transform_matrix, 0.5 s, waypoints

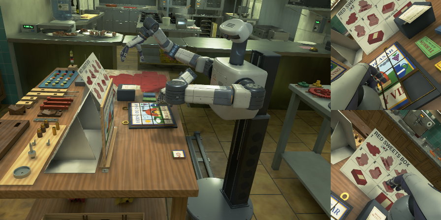R 534 -324 279, 0 0 -100, 100 0 0, 96, tips 15 -12 123, 21 106 124, 4 106 125, -13 107 122, -28 104 102. L 360 -188 45, 12 -1 -99, -99 10 -12, 42, tips 15 -8 125, 15 -85 126, 7 -44 73, -10 -41 63, -22 -40 58. Base. Camera 718 1161 667, -24 -87 -43, -97 23 6
right matrix: 0.000 1.000 0.000 0.534 1.000 0.000 0.001 -0.324 0.001 0.000 -1.000 0.279; gripper: 0.096; thumb: 0.015 -0.012 0.123; index: 0.021 0.106 0.124; middle: 0.004 0.106 0.125; ring: -0.013 0.107 0.122; little: -0.028 0.104 0.102
left matrix: -0.100 -0.988 0.115 0.360 -0.995 0.100 -0.009 -0.188 -0.003 -0.115 -0.993 0.045; gripper: 0.042; thumb: 0.015 -0.008 0.125; index: 0.015 -0.085 0.126; middle: 0.007 -0.044 0.073; ring: -0.010 -0.041 0.063; little: -0.022 -0.040 0.058
base: 0.000 0.000 0.000

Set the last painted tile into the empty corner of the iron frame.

right matrix: 0.000 1.000 0.000 0.534 1.000 0.000 0.000 -0.324 0.000 0.000 -1.000 0.279
left matrix: -0.598 -0.799 0.058 0.375 -0.801 0.596 -0.044 -0.043 0.001 -0.073 -0.997 0.068; gripper: 0.041; thumb: 0.015 -0.009 0.125; ring: -0.010 -0.040 0.066; little: -0.021 -0.039 0.060
